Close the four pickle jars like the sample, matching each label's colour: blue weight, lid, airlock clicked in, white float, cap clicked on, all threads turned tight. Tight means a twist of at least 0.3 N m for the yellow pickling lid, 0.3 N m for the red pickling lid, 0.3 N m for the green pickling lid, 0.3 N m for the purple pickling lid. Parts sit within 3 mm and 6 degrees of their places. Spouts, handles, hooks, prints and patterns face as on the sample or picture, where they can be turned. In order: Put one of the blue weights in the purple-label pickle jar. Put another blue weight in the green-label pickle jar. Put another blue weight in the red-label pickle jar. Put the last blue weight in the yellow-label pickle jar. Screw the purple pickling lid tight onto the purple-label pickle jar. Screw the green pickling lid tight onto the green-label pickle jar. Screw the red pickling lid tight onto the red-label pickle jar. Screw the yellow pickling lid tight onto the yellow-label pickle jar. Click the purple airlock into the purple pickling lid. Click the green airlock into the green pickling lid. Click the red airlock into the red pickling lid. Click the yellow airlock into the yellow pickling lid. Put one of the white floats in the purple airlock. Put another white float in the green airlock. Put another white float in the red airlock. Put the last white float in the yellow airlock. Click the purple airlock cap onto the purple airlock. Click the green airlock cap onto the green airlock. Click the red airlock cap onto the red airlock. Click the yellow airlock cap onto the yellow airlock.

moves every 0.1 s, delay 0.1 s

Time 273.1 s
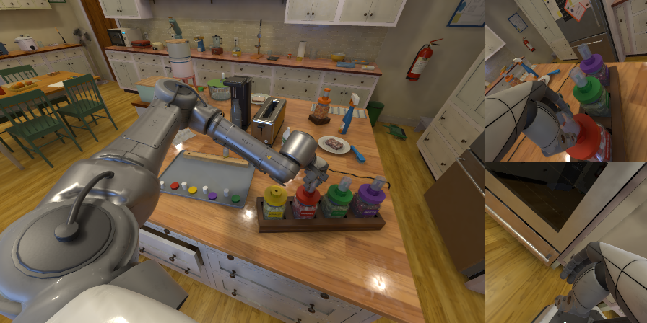C540 R556784168500600501478501403030t515528634i525574635m506574635r489574631e569650189 L560624364501600502422502437024t515471633i526431634m505431633r489453560e455552366 E535540

Lt505461483
Lt505461483m501517493
L498510499t502479494i498509498m501509497
L498501499498501502500t500500501i500501500m500501500
L499497499498502501500t500501500i500499500m499500500
L499497499
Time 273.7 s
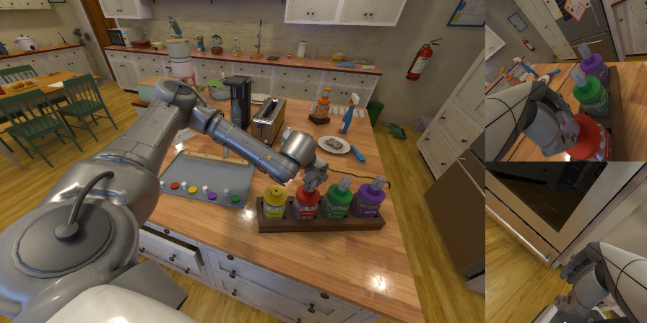C540 R555784168500600500478500403030t515528634i525574635m506574635r489574631e569650188 L560624364501600501422501437025t515472634i526431635m505430634r489453560e455551366 E535540

Lt500499499i500499500m500499500
Lt500499500i500499500m500499500
Lt499504500i500495500m500495500
Lt499508500i499489500m501489501r500502505
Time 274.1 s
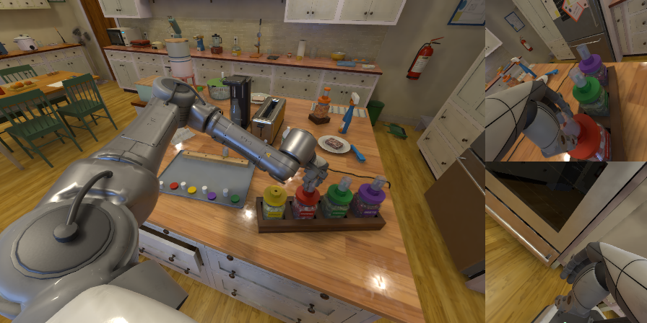C540 R555784167500600500478500402030t515528634i525574635m506574635r489574631e569650187 L559623363501600500421500438029t515474634i526429635m505428634r489453560e454550365 E535540

L499493499t498510500i499485500m502485501
L499482499t499508500i499489501m502489501r500501506
L497468501500499500500m501495500r500501506
L494456505500496500500i500499500r500501505e494468497
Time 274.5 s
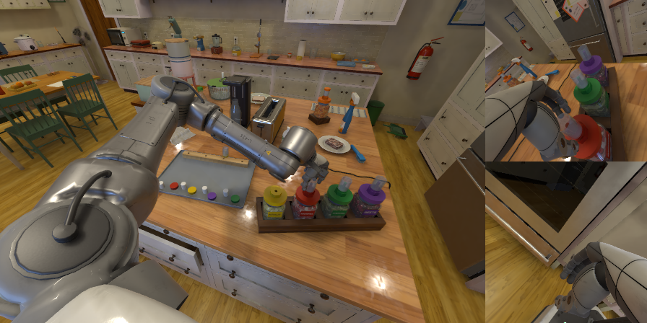C540 R555784167500600500478500403030t515528634i525574635m506574635r489574631e569650187 L559620363501600500421500438052t513483634i525415635m506414635r489455565e453548365 E535540

L483458518500493500500r500501504e485468495
Re499500501 L469474533500489501500r500501502e472479495
L458493546500487501500e464493495
L454506551500486500500e464502495
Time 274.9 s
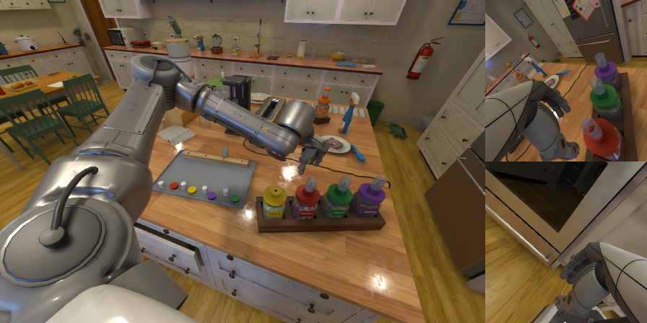C540 R555784168500600501478500402030t515528634i525574635m506574635r489574631e569650187 L552606371500600500427500431055t513485634i525414635m506414635r489456571e446537364 E535540

Re501500501 L453514551500486500500e467505494
L454517550501486500500e472507494
L456519548501486500500e475507494
L457518547501486500500
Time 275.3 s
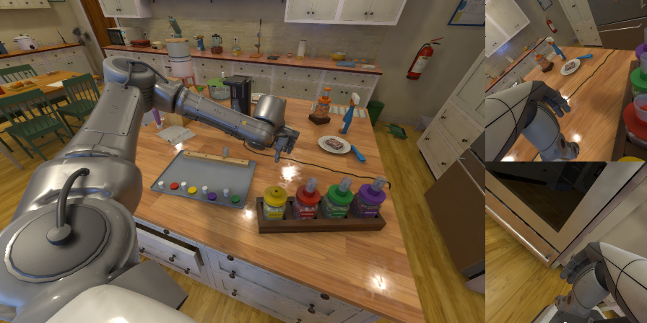C540 R555784167500600500478500402030t515528634i525574635m506574635r489574631e569650187 L534611391500600499442500418055t513485634i525414635m506414635r489457571e432538360 E535540

L456519547500486501500
L457519548500486500500
L456519548501486500500
L456519548501486500500e494509499
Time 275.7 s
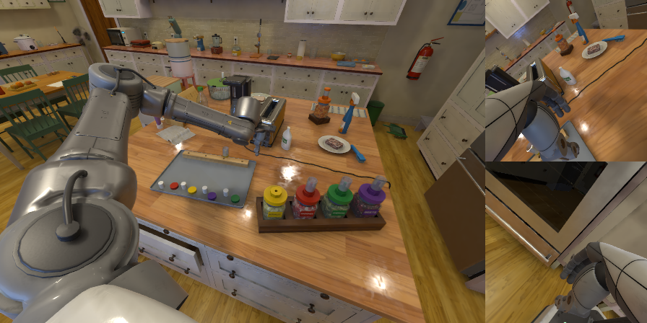C540 R555783167500600500478500402030t515528634i525574635m506574635r489574631e569650187 L516618411500600499460499409055t513485634i525414635m506414635r489457571e424542359 E535540

L456518548501486500500e498508500
L457518548501486500500e502511502
L457519547501486501500e506513503
L457518548501486501500
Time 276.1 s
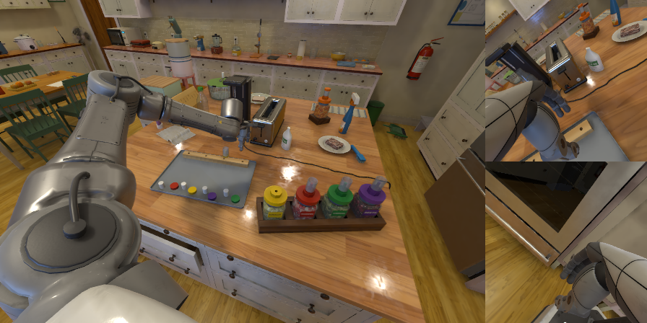C540 R555784167500600500478500403030t515528634i525574635m506574635r489574631e569650188 L498627431501600499478499402055t513485634i525414635m506414635r489457571e422546358 E535540

L460518545501487500500
L465515539501488500500
L473512531501492500500
L480508522
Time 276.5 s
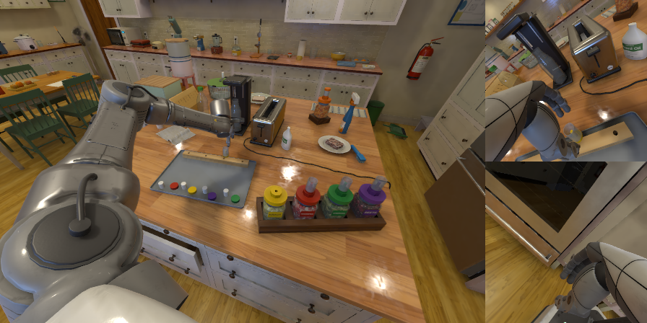C540 R555783167500600500478500402030t515528634i525574635m506574635r489574631e569650187 L481634450501600499496499400055t513485634i525414635m506414635r489457571e426552359 E535540

L489504513502499501500
hold
L500499500
L501498498
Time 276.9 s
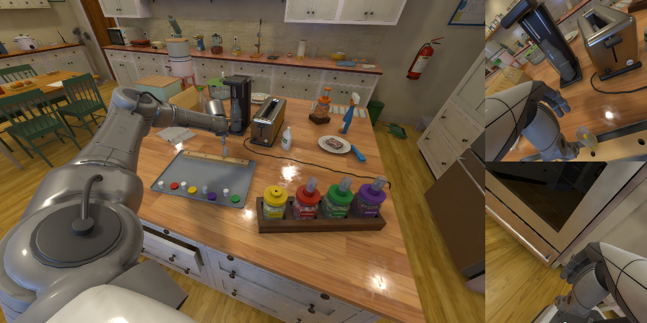C540 R555783167500600500478500403030t515528634i525574635m506574635r489574631e569650187 L475637457500600500500500400055t513485634i525414635m506414635r489457571e429555360 E535540

L501498498500500500500
hold
hold
L501510500497500501500
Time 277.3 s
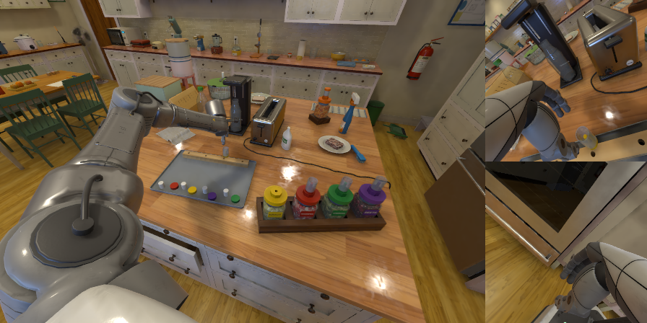C540 R555783167500600500478500403030t515528634i525574635m506574635r489574631e569650187 L475637457500600500500500400055t513485634i525414635m506414635r489457571e429555360 E535540

L502522501494500501500
L503534500492500502500e531519506
L502537499493500502500
L501532497495500501500
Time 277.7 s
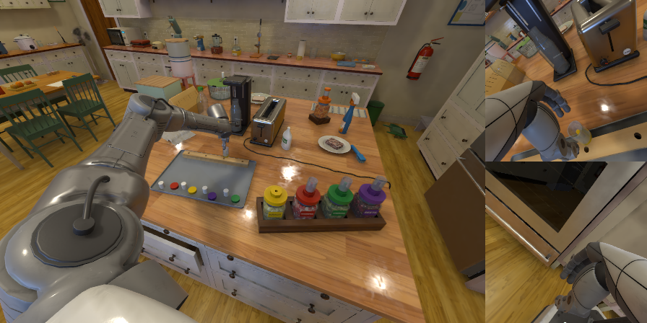C540 R555783167500600500478500403030t515528634i525574635m506574635r489574631e569650187 L475647457498600491500491400055t513485634i525414635m506414635r489457571e436560362 E535540

L499522496
L499510496
L499502497
L500499498
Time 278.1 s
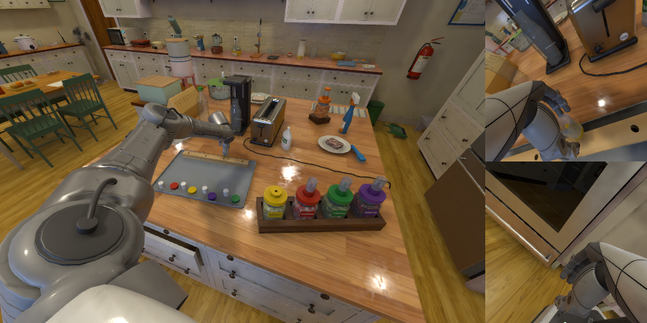C540 R555783167500600500478500402030t515528634i525574635m506574635r489574631e569650187 L475656456498599488500488401055t513485634i525414635m506414635r489457571e441566362 E535540

hold
Lt500498500i500501500m500501500
Lt501495500i500505500m500504500
hold
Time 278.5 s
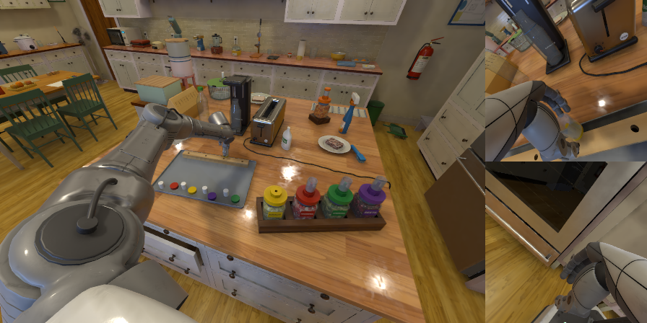C540 R555783167500600500478500403030t515528634i525574635m506574635r489574631e569650187 L475656456498599488500488401054t513484634i525414635m506414635r489457571e441567362 E535540

Lt501496500i500505500m500504500
Lt501496500i500504500m500504500
Li500504500m500504500
Lt500497500i500504500m500504500
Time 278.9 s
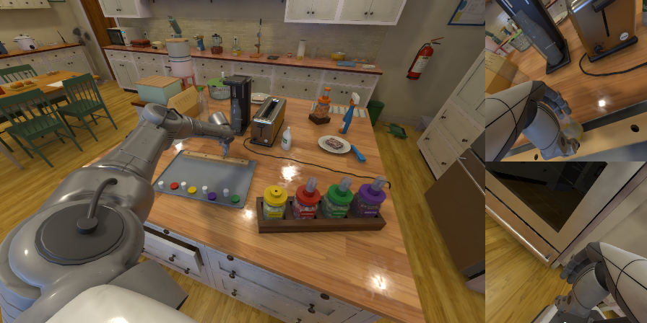C540 R555783167500600500478500402030t515528634i525574635m506574635r489574631e569650187 L475656456498599488500488401043t514479634i525420635m506419635r489457571e441567362 E535540

Lt500497500i500504500m500504500
Lt500497500i500504500m500504500
Lt501497500i500504500m500504500
Lt501497500i500504500m500504500
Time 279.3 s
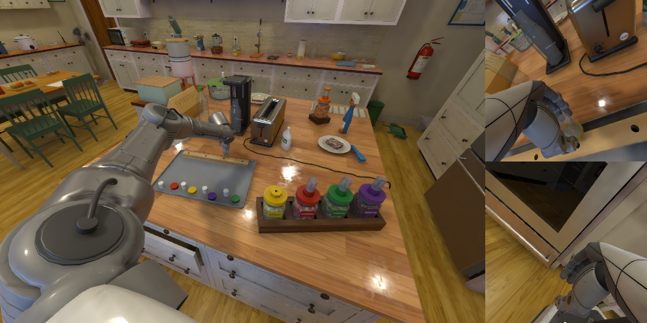C540 R555783167500600500478500403030t515528634i525574635m506574635r489574631e569650187 L475656456498599488500488401034t514475634i525425635m506424635r489457571e441567362 E535540

Lt501497500i500504500m500504500
Lt501497500i500504500m500504500
Lt500501500i500501500m500504500
Lt500494499i500502500m500502500
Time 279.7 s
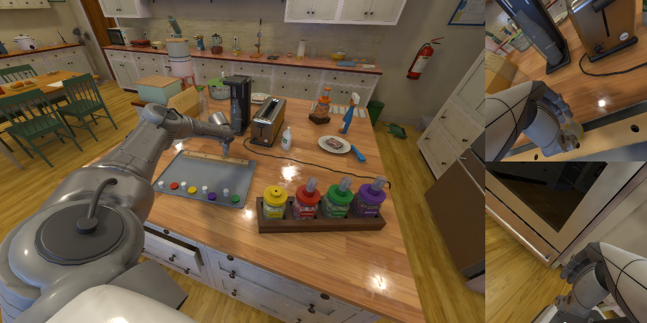C540 R555783167500600500478500403030t515528634i525574635m506574635r489574631e569650187 L475656456498599488500488401029t515474634i526429635m506428635r489457571e441567362 E535540

Lt502480495i499508498m500507497r500500497
Lt503469490i498513496m500512495
Lt502477493i498511496m500510495r500500497
Lt502476493i498513496m500513495r500500497
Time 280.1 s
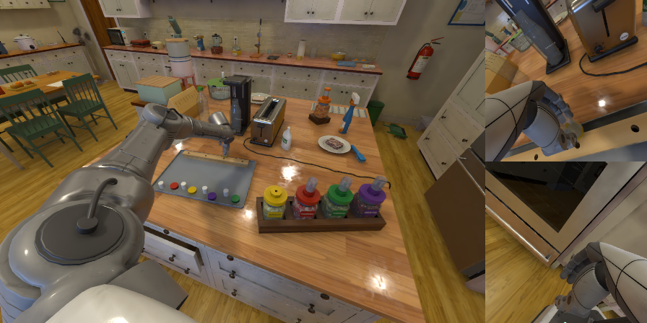C540 R555783167500600500478500403030t515528634i525574635m506574635r489574631e569650187 L475656456498599488500488401025t515470633i526429635m507429635r489457569e441567362 E535540

Lt502476493i498514496r500500497
Lt502475492r500500497
Lt502474491m499513495r500499497
Lt502473491r500499497
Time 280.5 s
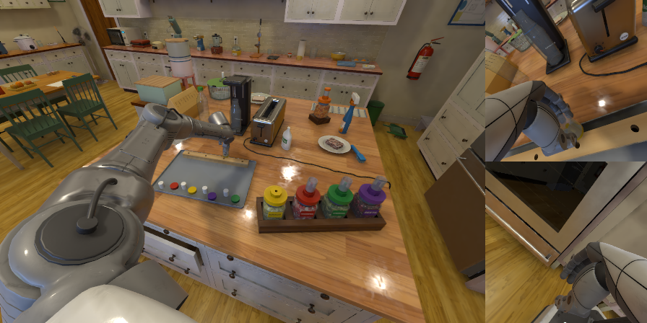C540 R555783167500600500478500403030t515528634i525574635m506574635r489574631e569650187 L475656456498599488500488401025t515471634i526430635m507429635r489457565e441567362 E535540

Lt502472491m499514495r500499497
Lt502472490i498515495
L501498498t502471490m500514494r500499498
L501498497t502471490m500515494
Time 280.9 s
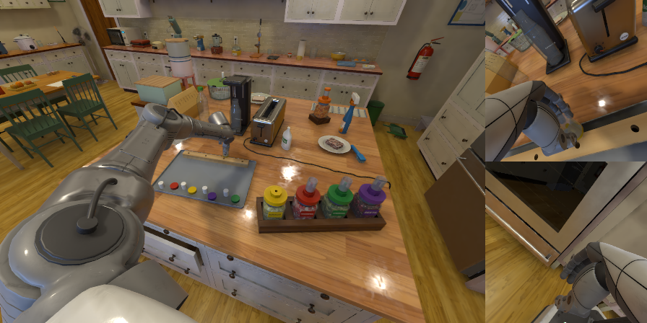C540 R555783167500600500478500403030t515528634i525574635m506574635r489574631e569650187 L475656456498599488500488401025t515470634i526430635m506429635r489455562e441567362 E535540

Lt503470490i497516495r500499499
Lt503470489r500499499
Lt503469488i497516494m500516493
Lt503468488i497517494
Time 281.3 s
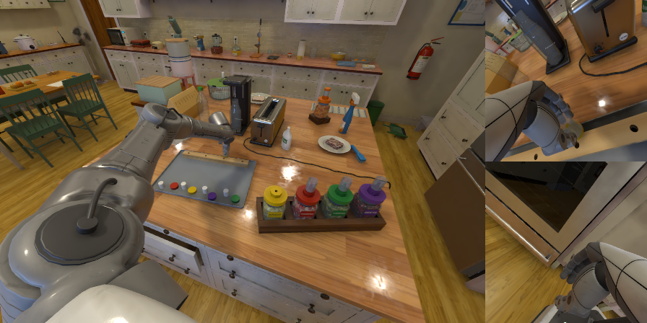C540 R555783167500600500478500403030t515528634i525574635m506574635r489574631e569650187 L476656456498599488500488401025t515470634i526430635m506429635r489454560e441566362 E535540

L500492499t503467488
L501482500t503467487m499517493
L501468501501501500500t503467487
L502456502501504500500t503467487
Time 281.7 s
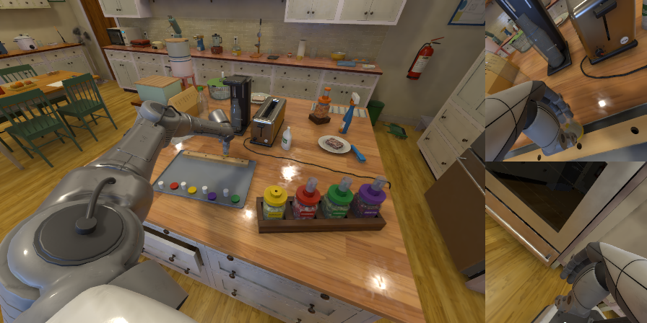C540 R555783167500600500478500402030t515528634i525574635m506574635r489574631e569650187 L476652456498599488500488401025t515471634i526430635m507429635r489454560e440565362 E535540

L504448496501508500500t503467487e486468500
L509447484501512499500t503467488e477463496
L516455468501514499500t503467488
L522466452501515499500t503467487
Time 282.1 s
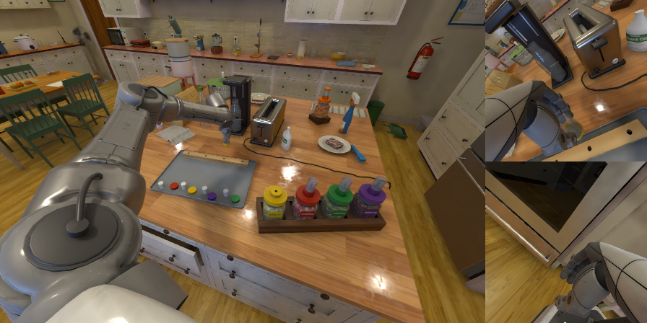C540 R555784167500600500478500403030t515528634i525574635m506574635r489574631e569650187 L478632454497600491488491401025t515470634i526430635m507429635r489454560e433552361 E535540

L527475442500515499500t503467487
L530478440500515498500t503467487
L532478440500516498500t503467487
L532478441500516498500t503467487e485484491
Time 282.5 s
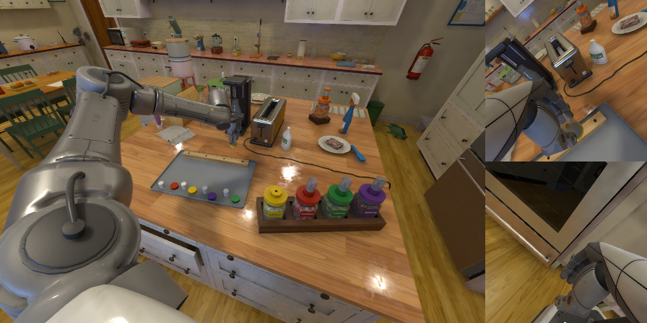C540 R555784167500600500478500403030t515528634i525574635m506574635r489574631e569650187 L489622432497600494467493406024t515470634i526430635m507429635r489454560e419542356 E535540

L532478441500516498500t503467487e488486492
L533478441500515498500t503467487e493486494
L533479441500515499500t503467487
L532478441500516499500t503467487
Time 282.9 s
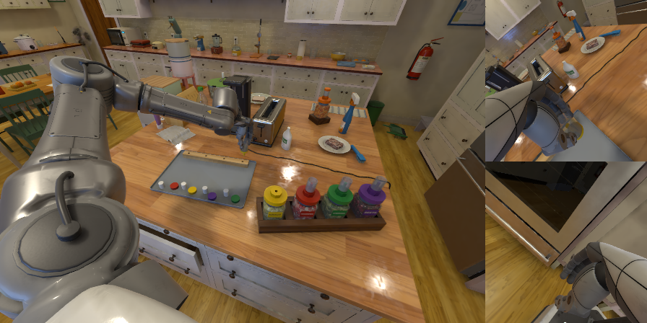C540 R555784167500600500478500403030t515528634i525574635m506574635r489574631e569650188 L502613409498600496448496415024t515470634i526430635m507429635r489454560e413537352 E535540

L533481440500516499500t503467487
L533485440501516498500t503467487
L533489439501515498500t503467487
L533492439500515499500t503467487e514499507
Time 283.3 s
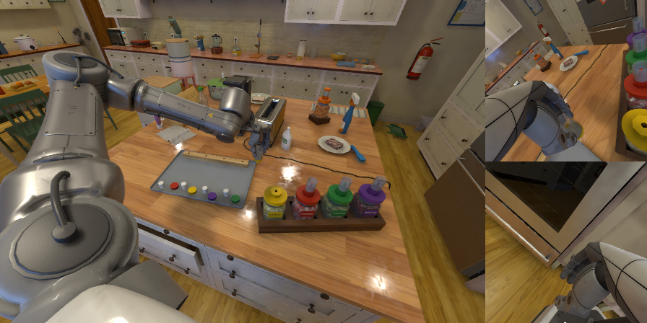C540 R555784168500600500478500403030t515528634i525574635m506574635r489574631e569650188 L515606386499600499430499428024t515470634i526430635m507429635r489454560e413534352 E535540

L532494443500515499500t503467487e519499509
L528498450500513499500t503467487
L521505462500509499500t503467487
L511513477t503467487
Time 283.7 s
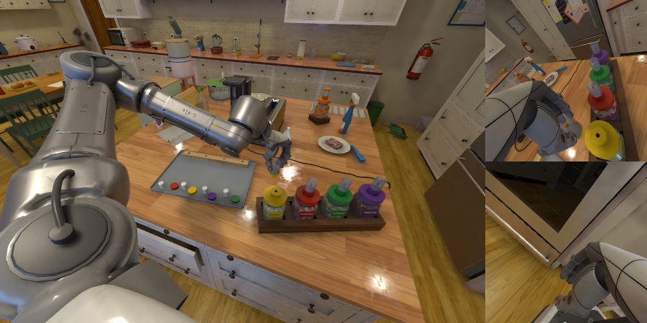C540 R555784168500600500478500403030t515528634i525574635m506574635r489574631e568650188 L527605365500600501418500443024t515470634i526430635m507429635r489454560e418534355 E535540

L504513490t503467487
L501507496t503467487
Lt503467487
Lt503467487
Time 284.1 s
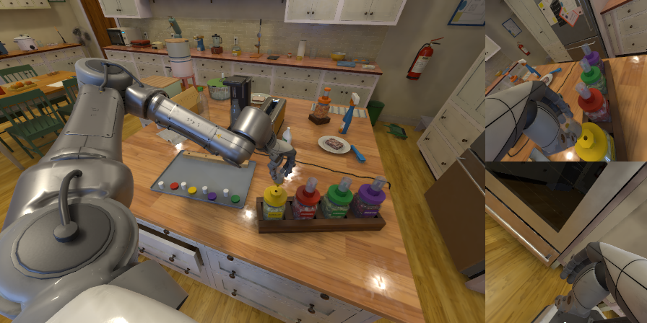C540 R555784167500600500478500403030t515528634i525574635m506574635r489574631e568650188 L530609361500600500417500444024t515470634i526430635m507429635r489454560e422538357 E535540

Lt503467487m499517492
L499502499t503467487
L499509500t503467487
L499513500t503467488
L499512499t503467488
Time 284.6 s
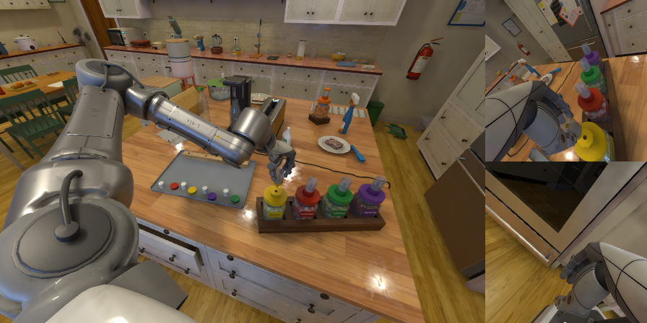C540 R555784168500600500478500403030t515528634i525574635m506574635r489574631e568650188 L529610362500600500417500444024t515470634i526430635m506430635r489454560e422539357 E535540

L500509499t503467488
L500507498t503467487
L500507498t502467487
L500507498t502467487
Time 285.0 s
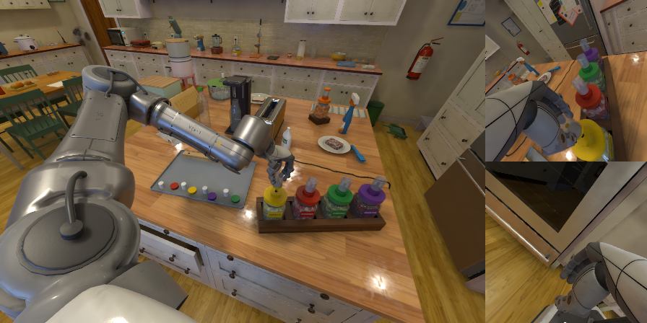C540 R555784168500600500478500403030t515528634i525574635m506574635r489574631e568650188 L529615362500600500417500444024t515470634i526430635m506430635r489454560e422542358 E535540

L500505499t502467487
Lt502467487
L499500499t502467488
Lt502467488
